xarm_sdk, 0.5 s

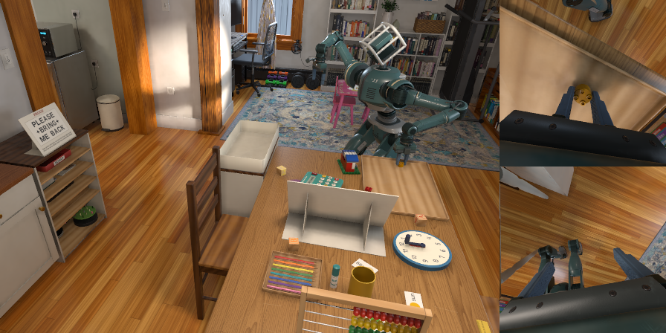R 321 -266 1054, 0 0 -100, 0 -100 0, 110. L 153 459 767, 0 0 -100, -94 34 0, 31. Base. Camera 1588 1885 1768, -30 -82 -49, -94 34 1
right.set_servo_cartesian([320.5, -266.0, 1054.4, -180.0, 0.0, 0.0])
right.set_gripper_position(850)
left.set_servo_cartesian([153.0, 459.2, 767.2, 179.9, -0.3, -110.0])
left.set_gripper_position(236)
base.move(0.0, 0.0, 0.0)

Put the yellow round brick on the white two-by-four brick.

left.set_servo_cartesian([175.7, 452.4, 835.6, 179.9, -0.2, -107.2])
left.set_gripper_position(153)
base.move(0.1, 0.2, 0.0)
